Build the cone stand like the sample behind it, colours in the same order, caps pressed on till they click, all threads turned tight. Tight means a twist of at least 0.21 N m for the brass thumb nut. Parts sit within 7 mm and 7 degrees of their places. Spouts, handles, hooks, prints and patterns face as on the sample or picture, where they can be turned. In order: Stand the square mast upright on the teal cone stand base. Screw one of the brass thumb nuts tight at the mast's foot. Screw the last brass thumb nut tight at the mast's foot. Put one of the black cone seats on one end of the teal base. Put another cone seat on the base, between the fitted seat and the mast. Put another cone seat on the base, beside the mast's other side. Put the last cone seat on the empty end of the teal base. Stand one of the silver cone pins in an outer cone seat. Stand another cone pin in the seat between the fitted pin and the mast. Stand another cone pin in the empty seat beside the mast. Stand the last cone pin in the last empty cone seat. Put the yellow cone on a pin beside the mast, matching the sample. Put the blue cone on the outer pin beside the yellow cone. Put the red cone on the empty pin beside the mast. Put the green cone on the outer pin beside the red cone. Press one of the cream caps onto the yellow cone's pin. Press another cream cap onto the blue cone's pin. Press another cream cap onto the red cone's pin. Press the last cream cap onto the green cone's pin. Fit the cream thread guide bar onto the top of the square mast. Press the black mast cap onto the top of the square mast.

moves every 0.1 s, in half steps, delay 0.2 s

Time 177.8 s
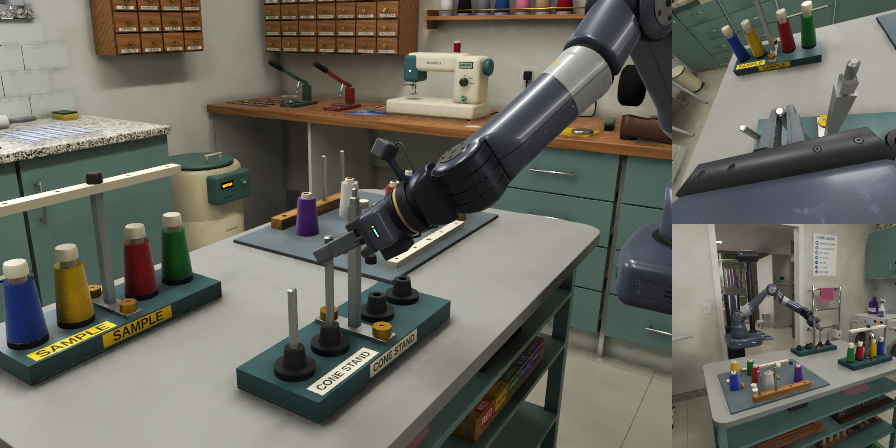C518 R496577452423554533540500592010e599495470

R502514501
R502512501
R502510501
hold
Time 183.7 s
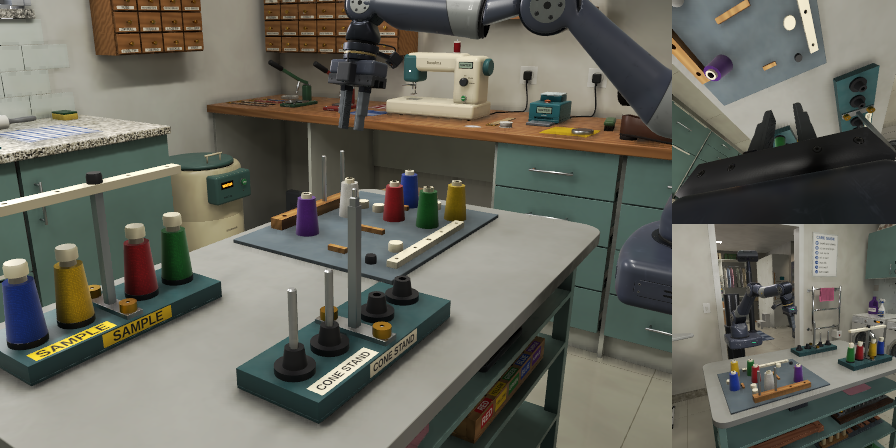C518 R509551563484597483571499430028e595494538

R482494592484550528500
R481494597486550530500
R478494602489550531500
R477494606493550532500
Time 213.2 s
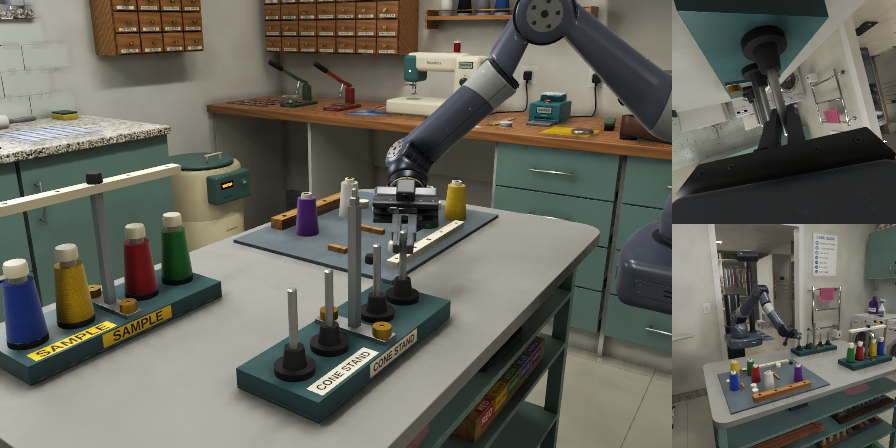C518 R529588488488543411599499486010e589497528

hold
R504498501
hold
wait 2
R502486501
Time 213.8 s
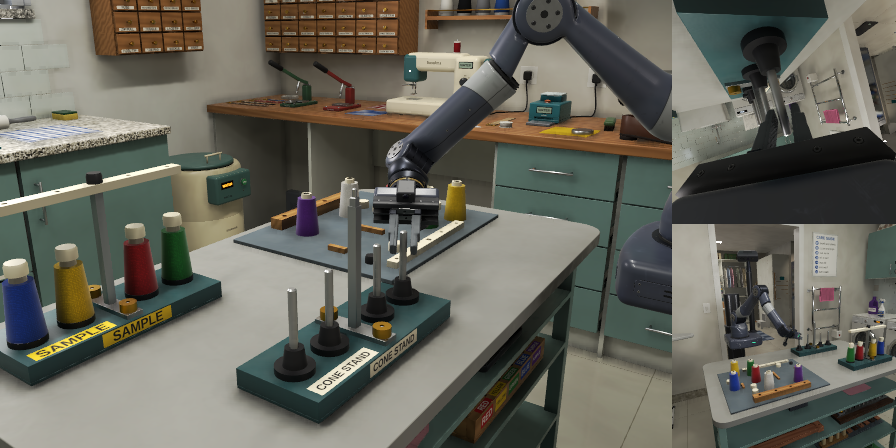C518 R529588488488543411599499486021e589497528

R502472501
R502456501
R505450505
R511454522504500499500
R516464543510500498539
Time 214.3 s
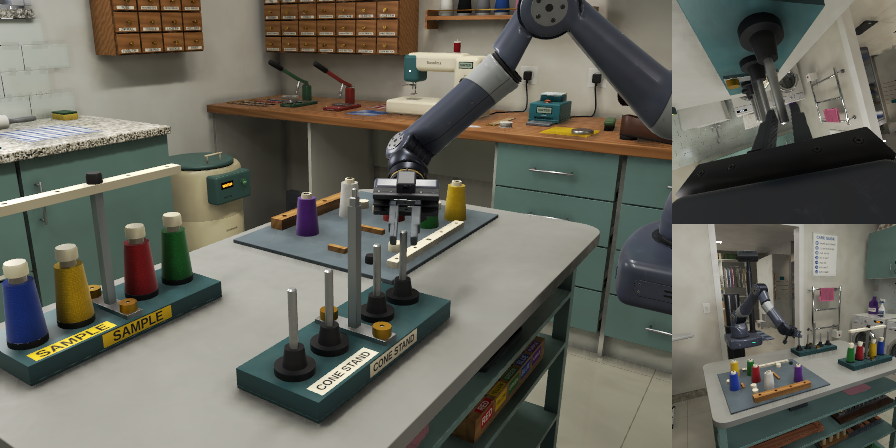C518 R529583488488543411599499486021e591494527

R526476570518500498500
R533488591526500496500
R539498606532500497500
R540506610536500496500
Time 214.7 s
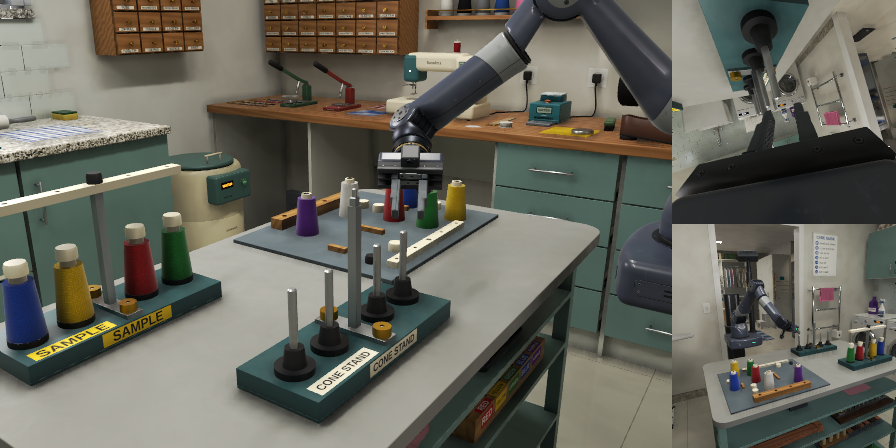C518 R533575500489552416599499486039e600485531

R541510614542500494500
R539510616546498494500
R539510614546498494500
R539512614548500495500
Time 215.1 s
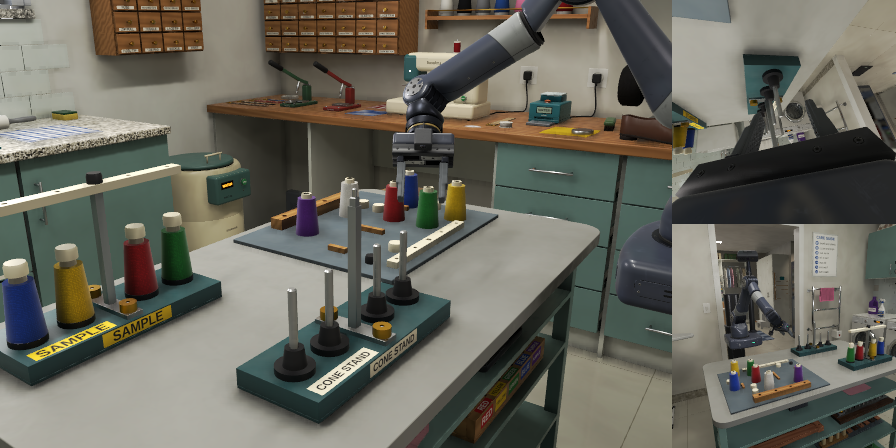C518 R541576521491572431599499485060e606481535

R539510614550500495500
R539508616552500492500
R539508616552500492500
R539506616552500494500
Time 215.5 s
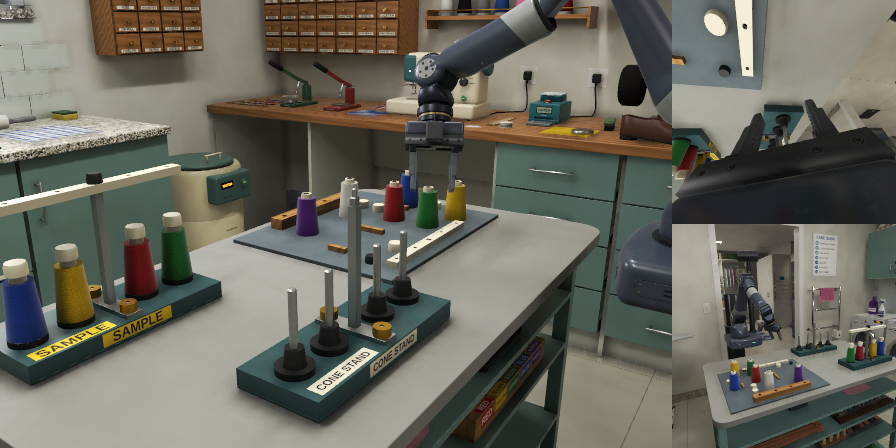C518 R549578546495591460599499486060e613477536

R540506618552500494500
R539504616550498493500
R538502619548498493500
R537502617546500494500
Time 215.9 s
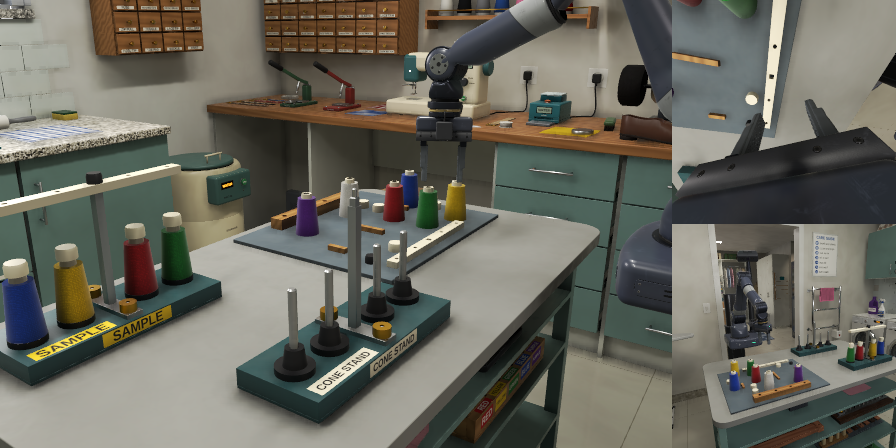C518 R558580572500600496599500485060e618474537

R539504616544500494500
R539504614542500494500
R538508612538500495500
R535514605534500496500
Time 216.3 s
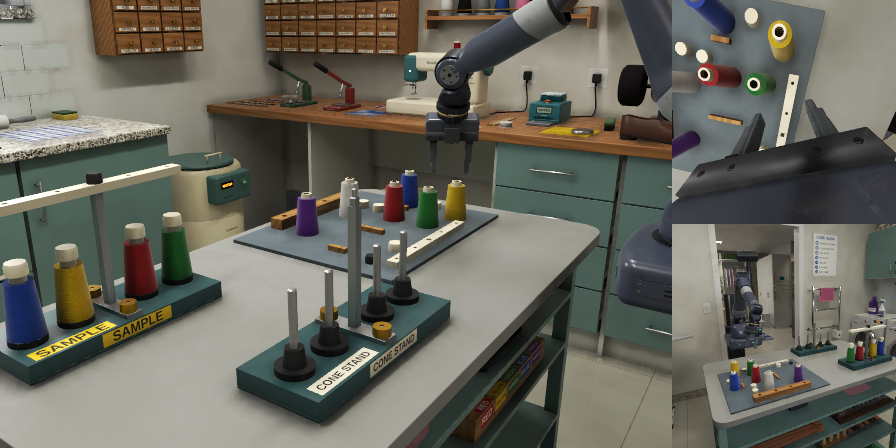C518 R566580598505595530599499486060e619475540

R528522584526500498500
R522530561518500498500
R514530536
R506526515
